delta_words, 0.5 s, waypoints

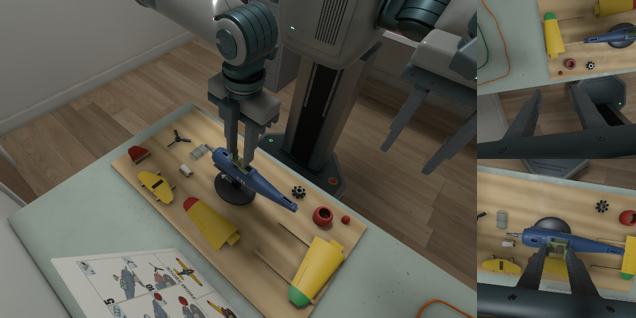R 13 454 374, 0 100 0, 74 1 -67, 36. L 269 322 267, 0 100 1, -74 0 67, 54. Base. Camera 1427, 2 79 62, 100 -2 0

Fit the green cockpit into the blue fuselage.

R right 8 near 2 tipaway 0 close 10 L left 1 away 1 B500500500
